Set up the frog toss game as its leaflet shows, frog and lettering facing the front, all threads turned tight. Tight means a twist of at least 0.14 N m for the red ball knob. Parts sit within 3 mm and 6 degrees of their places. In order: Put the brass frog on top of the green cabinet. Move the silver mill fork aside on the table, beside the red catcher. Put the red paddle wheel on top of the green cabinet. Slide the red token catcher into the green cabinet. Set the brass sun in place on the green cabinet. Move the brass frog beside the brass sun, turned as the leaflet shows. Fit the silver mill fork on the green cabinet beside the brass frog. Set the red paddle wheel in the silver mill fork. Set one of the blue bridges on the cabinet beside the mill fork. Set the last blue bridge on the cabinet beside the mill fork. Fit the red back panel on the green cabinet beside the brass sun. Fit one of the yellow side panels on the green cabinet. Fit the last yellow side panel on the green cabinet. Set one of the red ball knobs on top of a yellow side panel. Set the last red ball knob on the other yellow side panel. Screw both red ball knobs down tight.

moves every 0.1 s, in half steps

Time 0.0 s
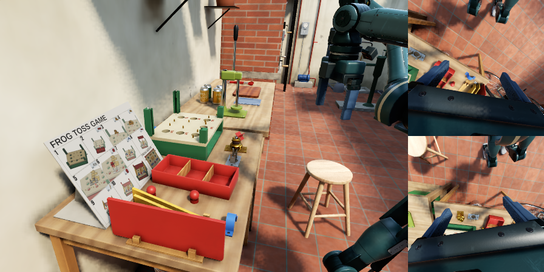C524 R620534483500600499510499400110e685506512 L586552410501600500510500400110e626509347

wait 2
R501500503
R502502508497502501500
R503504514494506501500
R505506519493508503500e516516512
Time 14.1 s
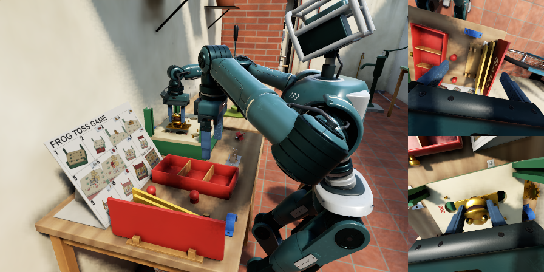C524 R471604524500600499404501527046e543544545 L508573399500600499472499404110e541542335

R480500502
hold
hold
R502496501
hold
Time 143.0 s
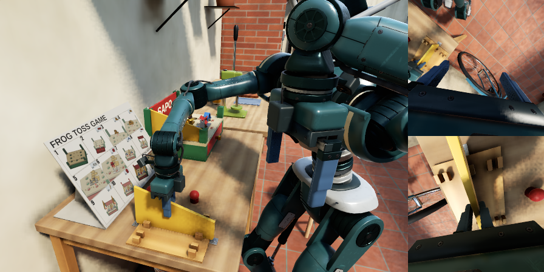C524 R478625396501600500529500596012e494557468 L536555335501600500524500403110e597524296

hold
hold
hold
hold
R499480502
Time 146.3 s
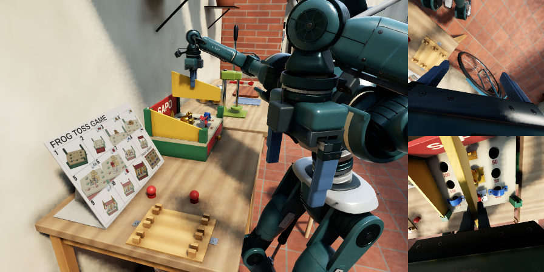C524 R491569557501600499528500596009e558544559 L536555335501600500524500403110e597524296

R505492630
R506490628
R505490621
R504492604
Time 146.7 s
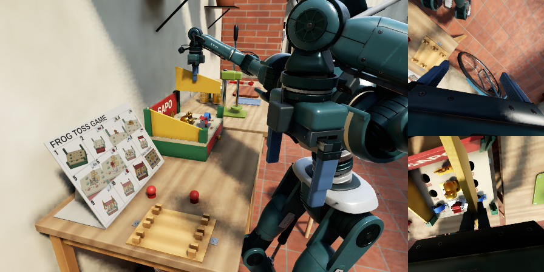C524 R493567582501600499528501596009e557543559 L536554335501600500524500403110e597524296

R503496586
R502502562
R499506539
R497504520
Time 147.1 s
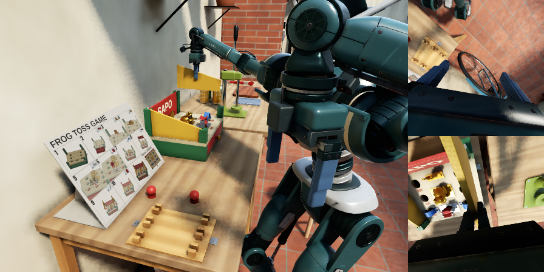C524 R493568593501600499528500596009e552542558 L536555335501600500524500403110e597524296

hold
hold
R500500500
R500502500
R502512501
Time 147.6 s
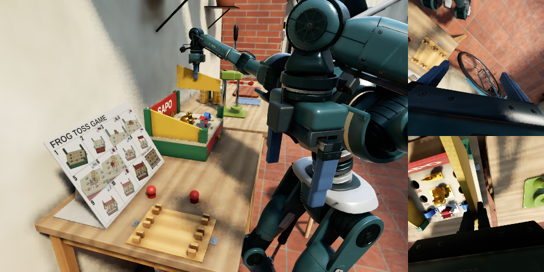C524 R493568594501600500528500596009e552542558 L536555335501600500524500403110e597524296

R503522502499498502500
R503528502
R501526498
R499526497
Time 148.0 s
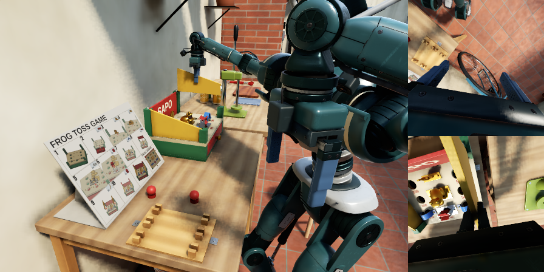C524 R494573594500600500527500596009e555543558 L536554335501600500524500403110e597524296

R498528499
R497532501
R497536501
R494540501
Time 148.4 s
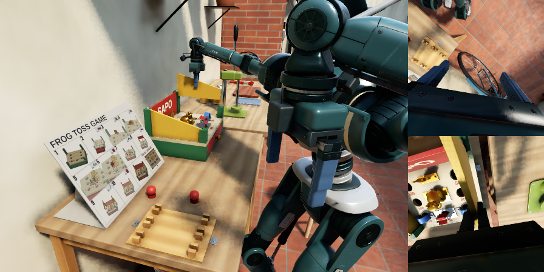C524 R493580594501600500528500596009e557543559 L536555335501600500524500403110e597524296

R494538501
R496534500
R496530500
R496526500
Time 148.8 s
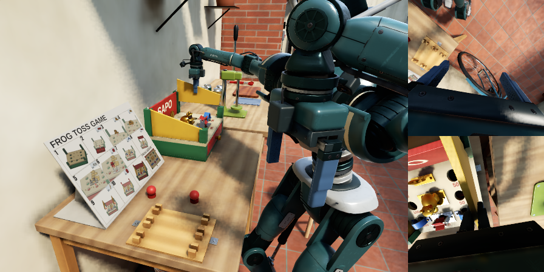C524 R493587594501600500528500596009e558543559 L536554335501600500524500403110e597524296

R497522501499500502500
R497522501
R498522499
R498514499500500500500
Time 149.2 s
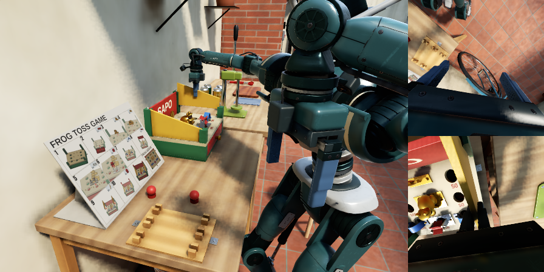C524 R493592594500600499528500596009e559543559 L536555335501600500524500403110e597524296

hold
hold
hold
R500520500
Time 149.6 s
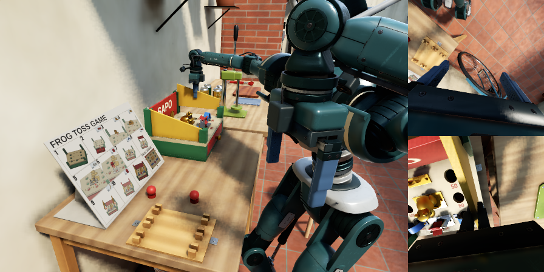C524 R493593594501600499528500596009e558543559 L536555335501600500524500403110e597524296

R500538500
R500548500
R500546500
R500536500
